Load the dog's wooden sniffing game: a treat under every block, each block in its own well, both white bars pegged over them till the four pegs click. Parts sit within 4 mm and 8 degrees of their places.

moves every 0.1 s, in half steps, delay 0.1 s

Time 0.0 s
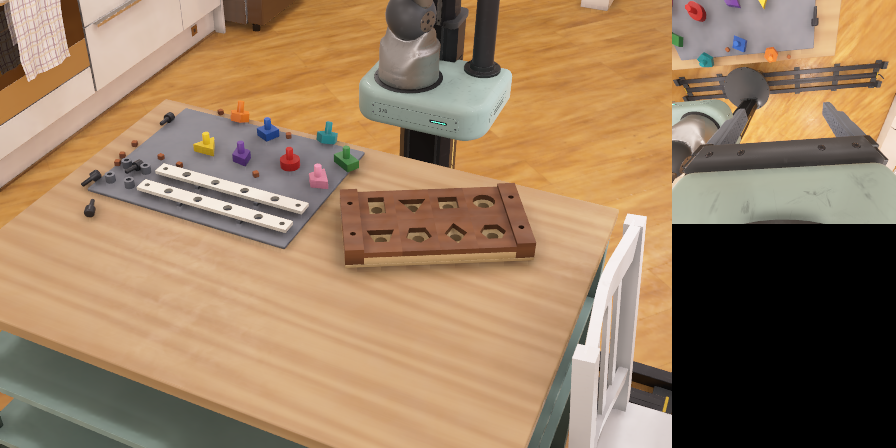C537 R437693740500600500410500544110e526619737

hold
R503500497500502500500
R505498493500504500460
R511496485500510500460
R517496474500518500460
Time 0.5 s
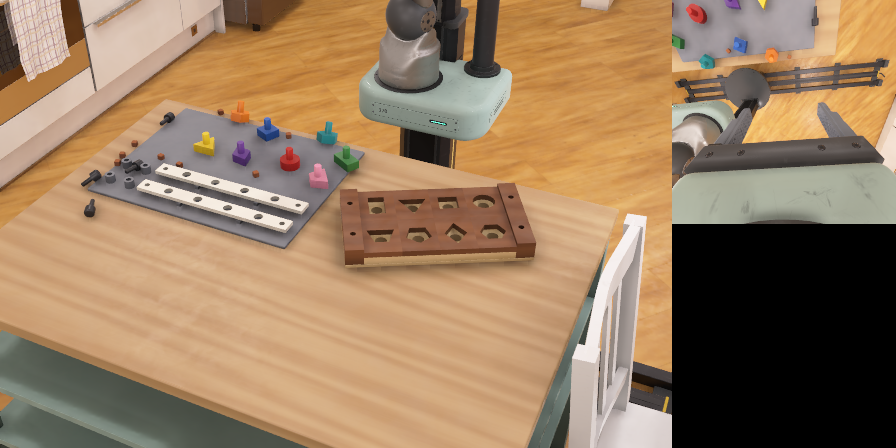C537 R437693739500600500411500546080e526619738

R527494463500526500460
R534492454500532500470
R537492449500534500500
R538494446500536500500
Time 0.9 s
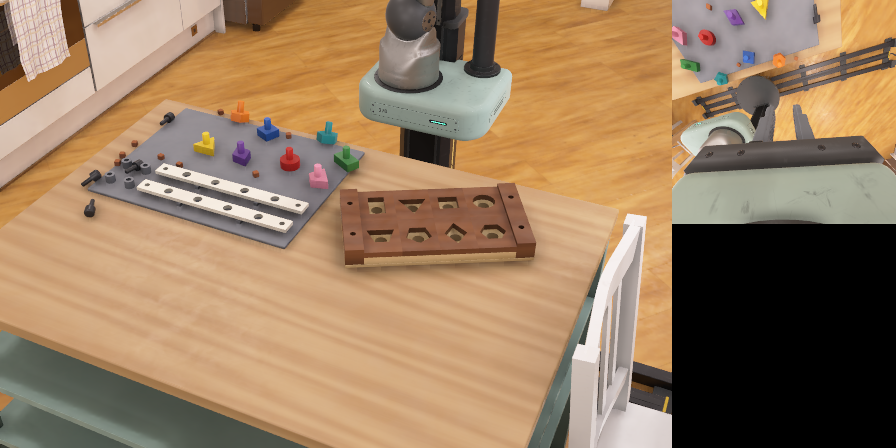C537 R444691730500600500423500563025e532618741

R538496446499538498500
R539498447499538498500
R536506450500536500500
R534518451500534500500
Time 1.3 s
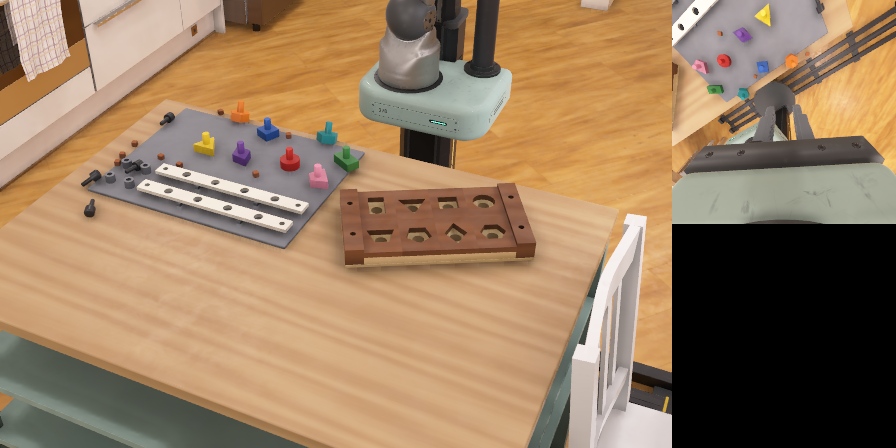C537 R452691719500600500443500582025e537618746

R530536455499530498500
R527558463499526498500
R522578470500520500500
R517592474500518500500
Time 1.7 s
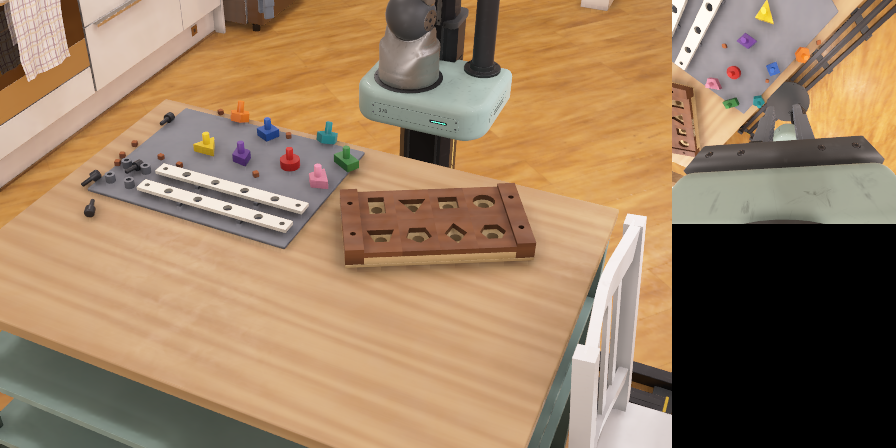C537 R459701710500600500462500593025e538618746

R516600476500516500500
R517602477500514500500
R517604477498516501500
R516604478498516501500
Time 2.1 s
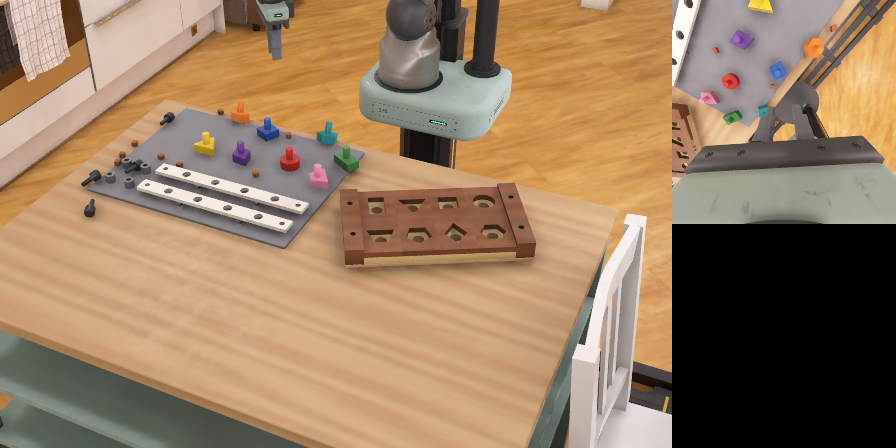C537 R462723704500600500474500597025e533618740

R516602478500514500500
R516598478500514500500
R513588481500514500500
R511574485498512501500
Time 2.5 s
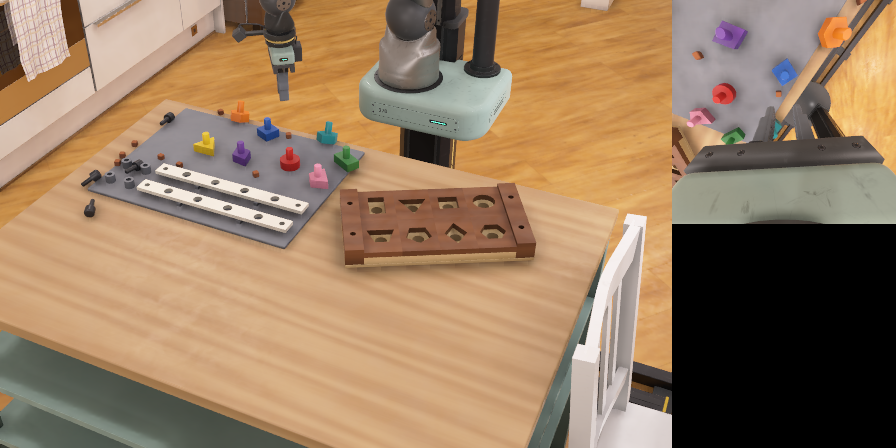C537 R466745700500600500485500599025e523620727

R509552489498508501500
R505532493500504500500
R503516497500502500500
hold
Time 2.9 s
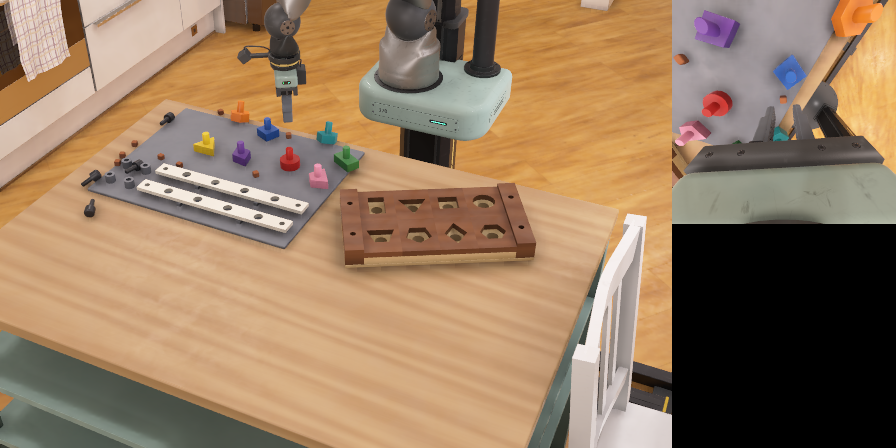C537 R467756698500600500491500600025e516623718

hold
hold
R499500498
R499506498
R499514498500502500500
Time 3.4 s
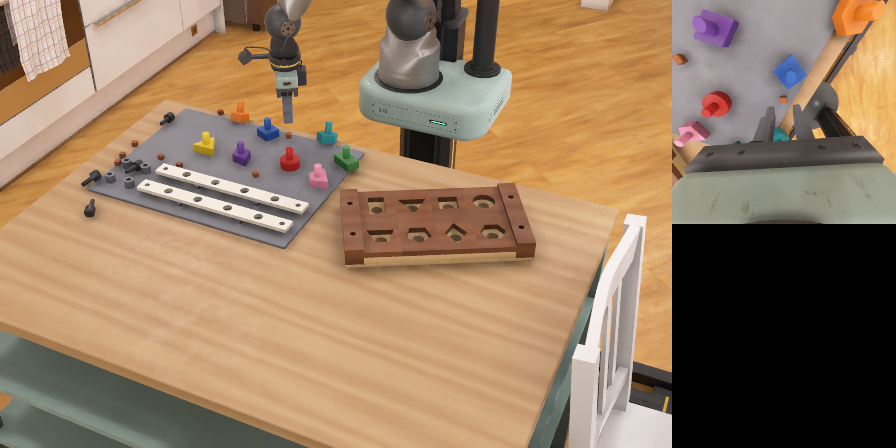C537 R467756697500600500491500600025e516623717

R500526500
R500536500500502500500
R499538498
R499534498
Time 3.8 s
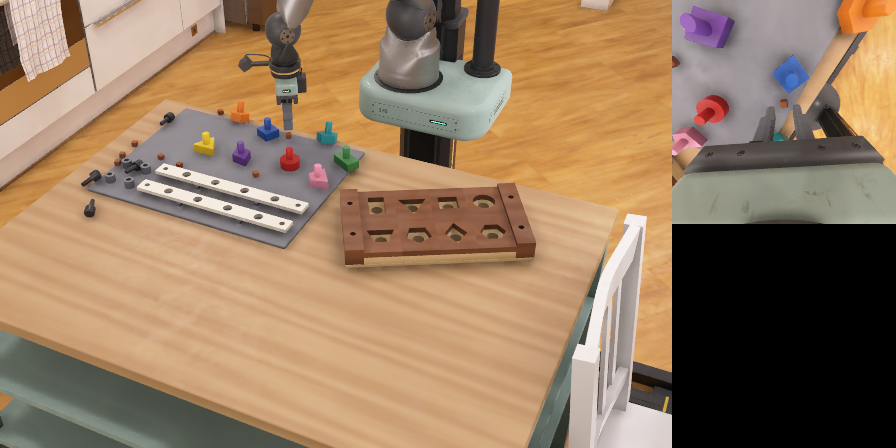C537 R467761697500600500492500600025e512626713

R500524500
R500514500
R500506500
hold
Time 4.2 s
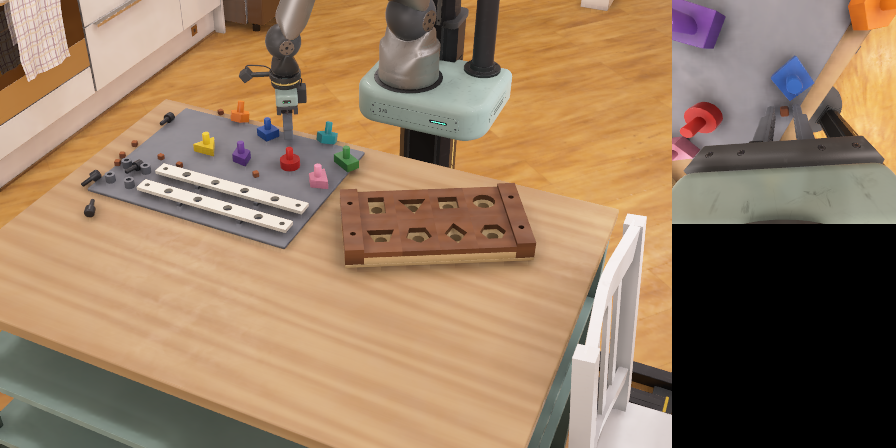C537 R467767697500600500492500600025e507628710

hold
R500500500500500500485
hold
hold
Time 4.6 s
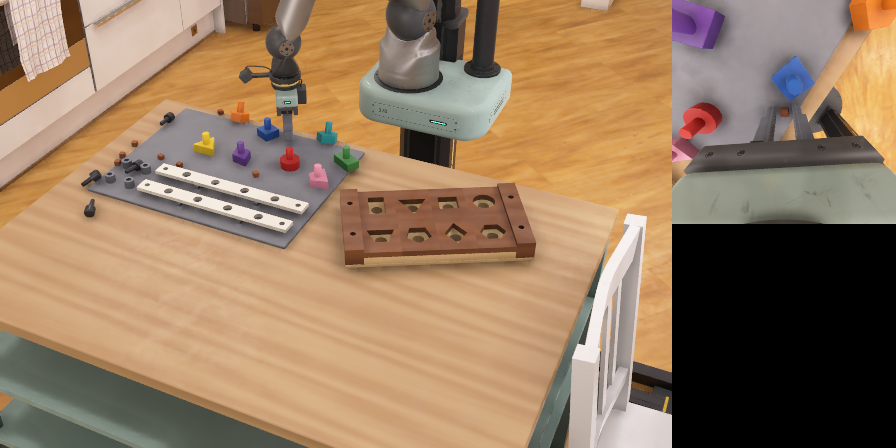C537 R467767697500600500492500600012e507628710

hold
R500498500500500500497
R500494500
R502488499
R505480496
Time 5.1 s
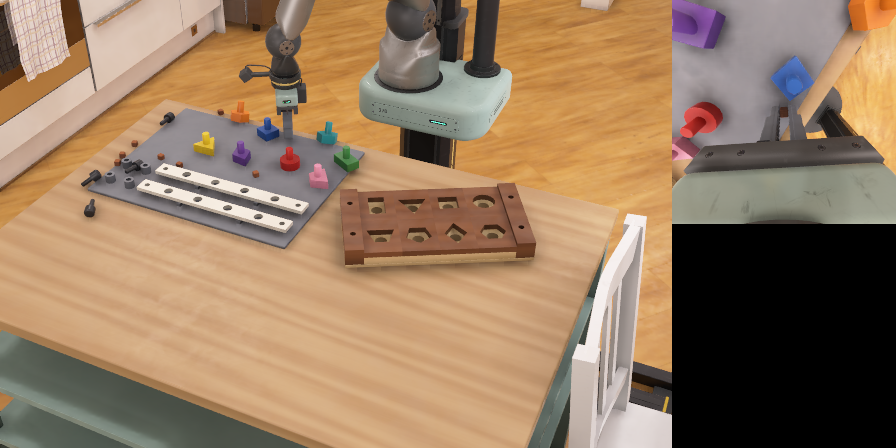C537 R467766697500600500492500600012e508628710

R513470491500494500500
R525460483500488500500
R540454470500482500500
R554454458500476500500
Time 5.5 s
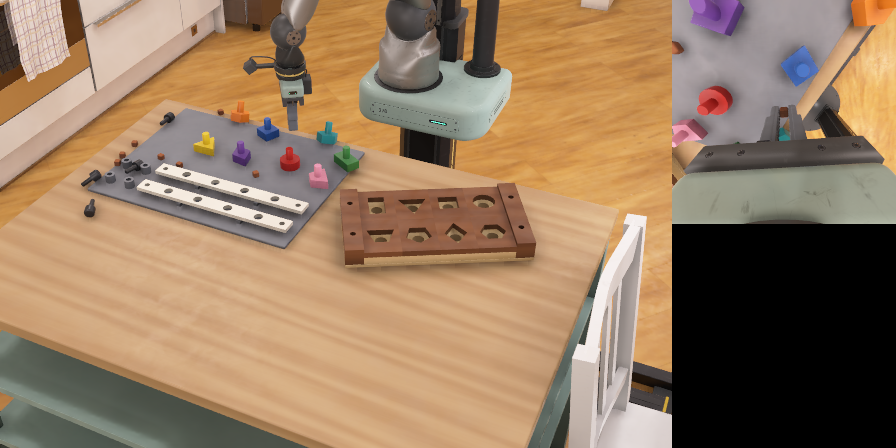C537 R471759694500600500486500599012e514625714

R566456450500472500500
R573462444500470500500
R576472441499466498500
R581484440500464497500
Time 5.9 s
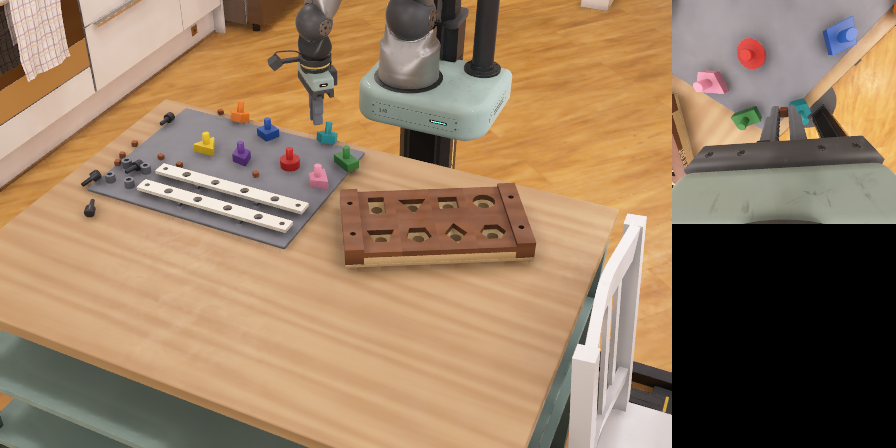C537 R486750683499600500465500594012e526621721

R581492440502466499500
R582496436500464500500
R582498436499464498500
R584500438499464498500
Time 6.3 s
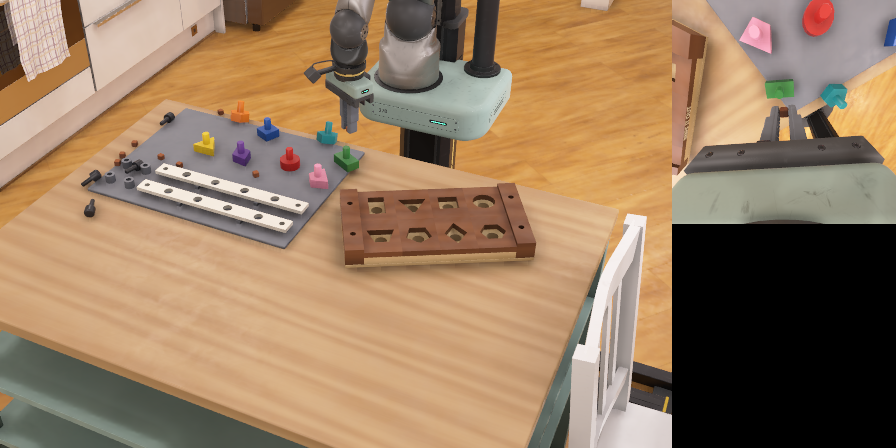C537 R504748670500600500441500581012e531620721

R584502437500464500500
R582500436500464500500
R581500437499464498500
R582500439499464498500
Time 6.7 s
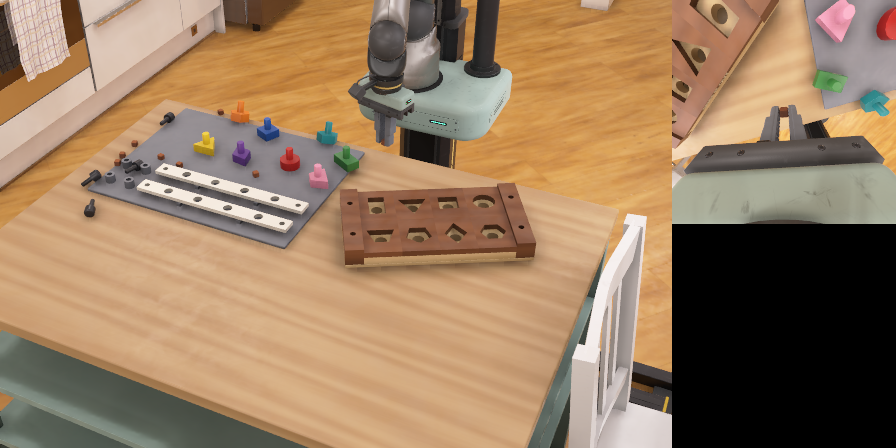C537 R522748656500600500421500561012e534621715

R584500438499464498500
R582500436500464500500
R582502436500464500500
R582504439499464498500
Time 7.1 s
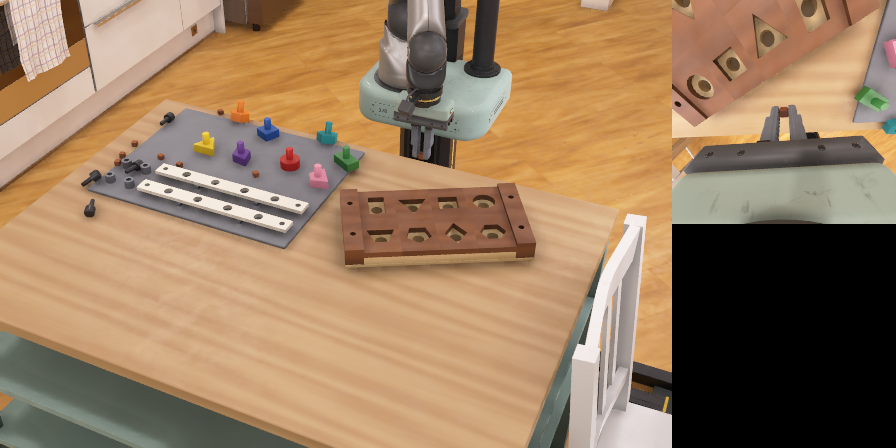C537 R541748642500600500407500537012e538624706

R582504439499464498500
R581506437500464500500
R575512443500468500500
R564518452499472498500
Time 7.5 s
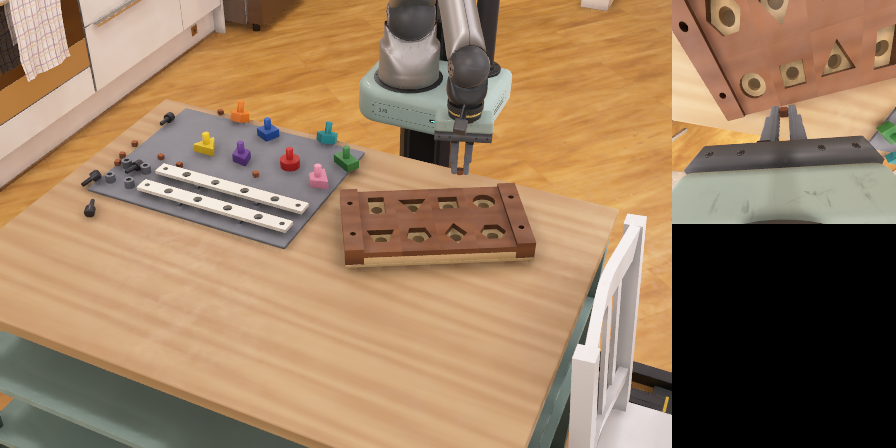C537 R559749629500600500401500511012e542629695

R548522463499478498500
R531524475500486500500
R518520487500492500500
R508512493
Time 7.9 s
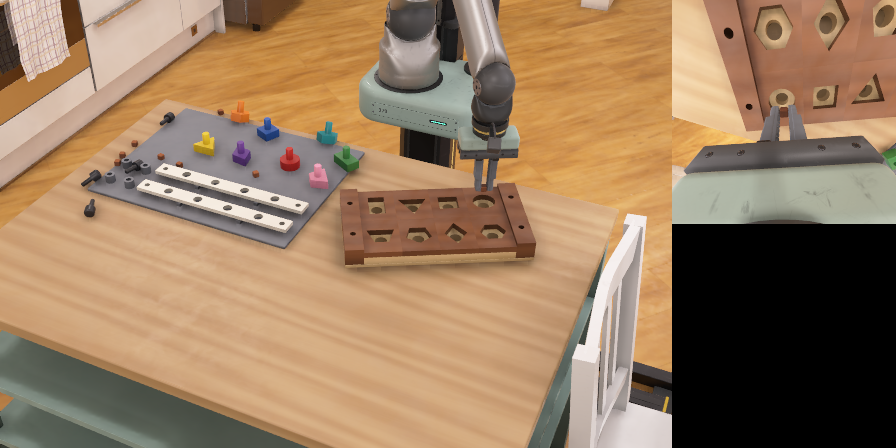C537 R568754622500600500400500497012e546635686

R502508499
hold
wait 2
R498502501
R498506501
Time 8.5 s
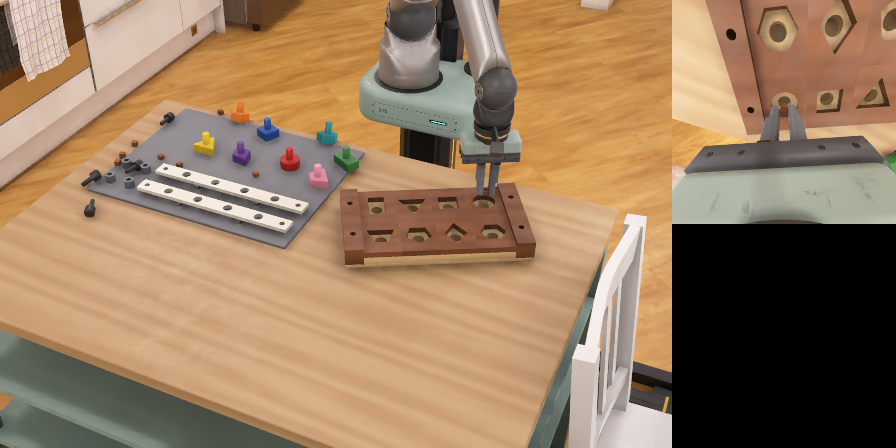C537 R569756621500600500400500496012e547636684

R500514500
R500522500
R500528500
R500528500
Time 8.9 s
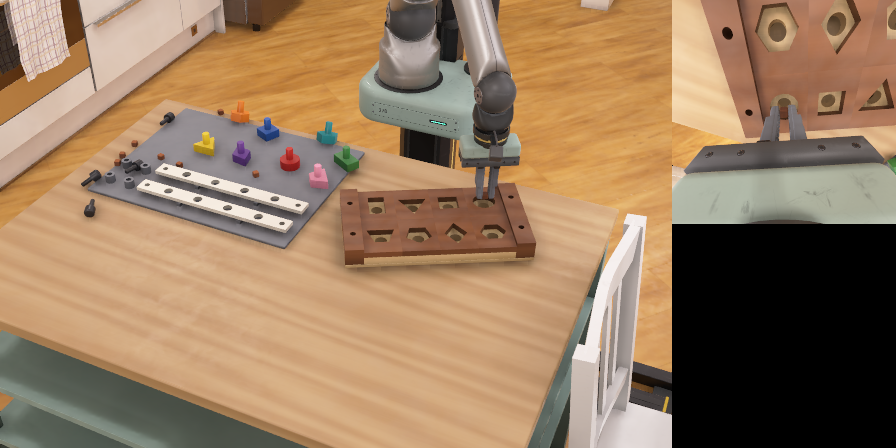C537 R569759621500600500400500496012e547637683

R500520500
R498512501
R499506498
R499502498498500501503
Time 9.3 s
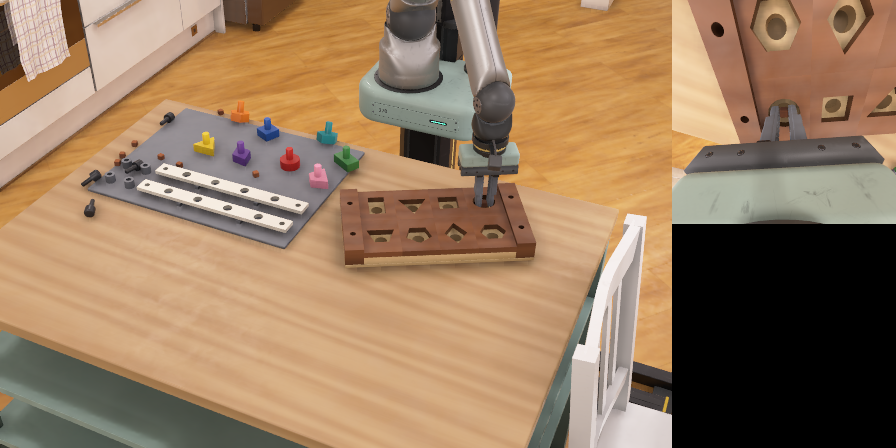C537 R569763622500600500400500496012e547639681

hold
hold
hold
hold
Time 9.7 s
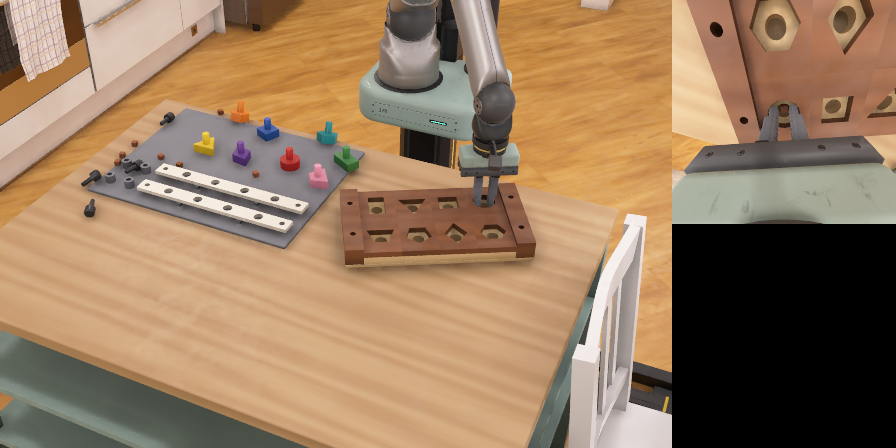C537 R569763621500600499400500496015e548639681

R500496500
R500492500
R500484500
R498476501
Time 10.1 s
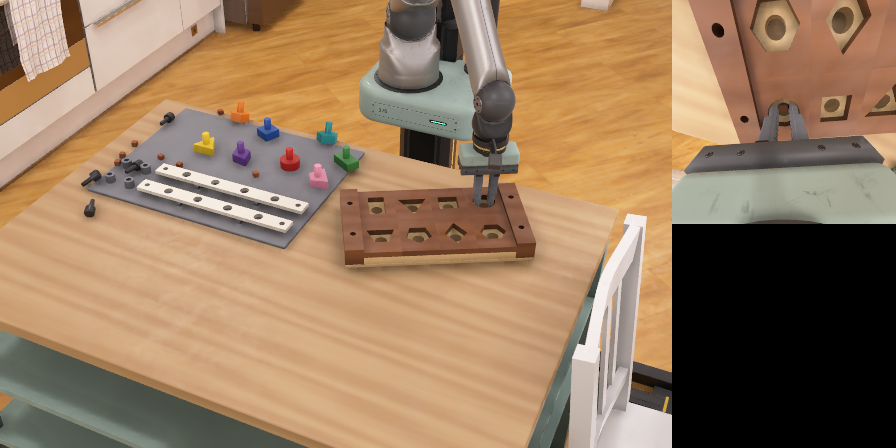C537 R569762621500600500400500496015e548639681

R490468504499504498500
R475464508500506500500
R457464514500512500500
R438468520502518499510
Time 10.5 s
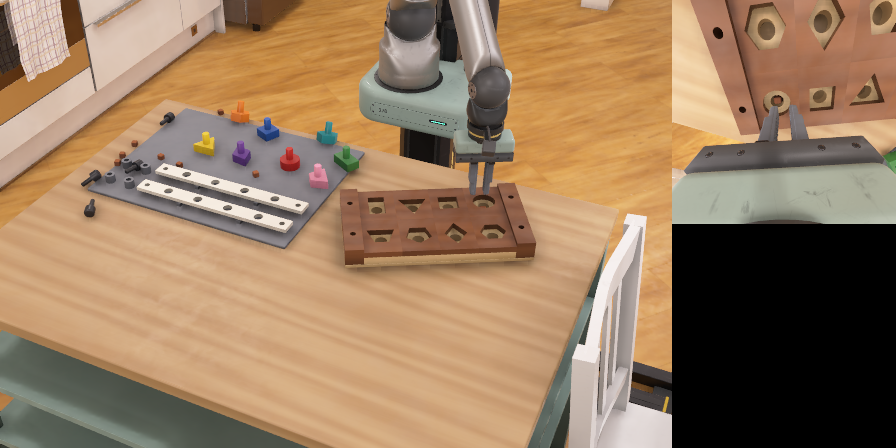C537 R565755623500600499400500499015e546635685

R419472526502522499500
R409478529500526500500
R403484532500528500500
R400490532500528500500
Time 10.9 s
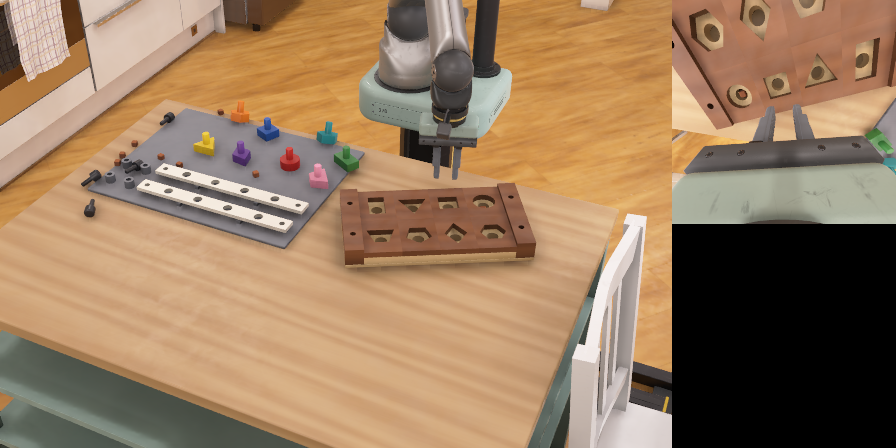C537 R547749628500600499402501517025e539630694

R399496533500528500500
R399498533500528500500
R399500533500530500500
R400500532500528500500
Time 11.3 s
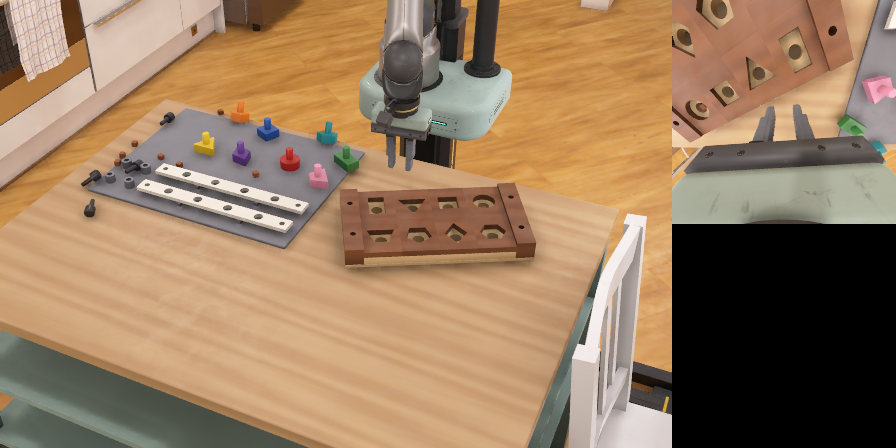C537 R524748635501600499408501538025e533627700

R400500532500528500500
R397500531501528502500
R399500533501528502500
R400500532500528500500
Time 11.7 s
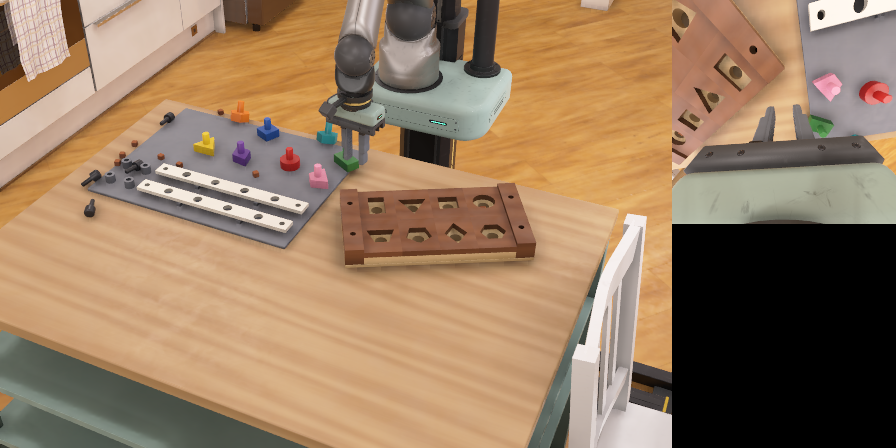C537 R502748642500600499418501557025e527626703

R400500532500530500500
R400502532502530499500
R400506532500528500500
R400514532500528500500
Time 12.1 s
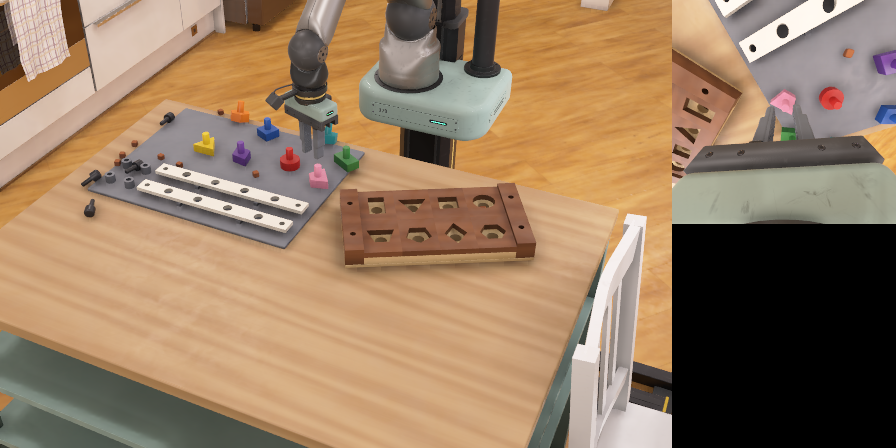C537 R480749649501600499433501574025e519628703

R404518531500526500500
R409524529500524500500
R422524526500522500500
R438520520501518502500
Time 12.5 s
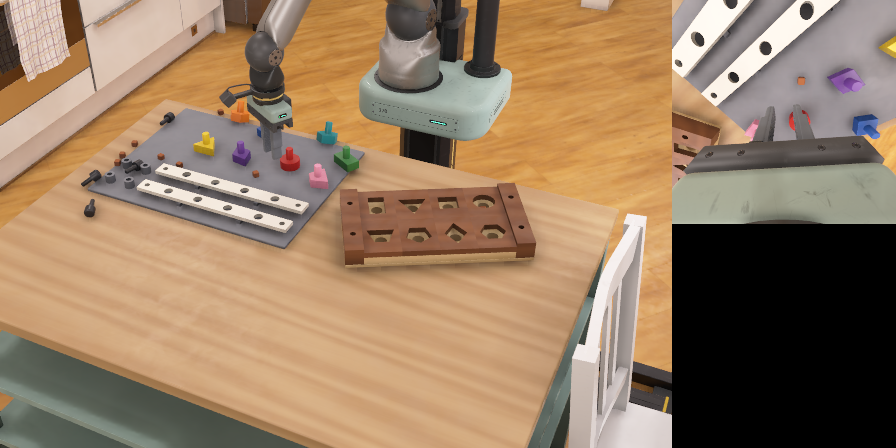C537 R459753656501600499449502586025e509632700

R458512513501512502500
R478508508500506500500
R490504504
R497502500498502501500
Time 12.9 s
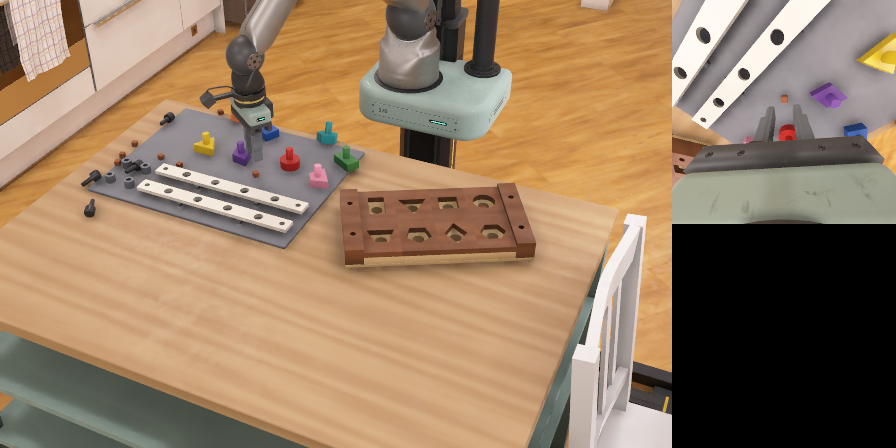C537 R451756658501600499456501590025e504635698

R500500500
R501500502500500500500
hold
R500506500
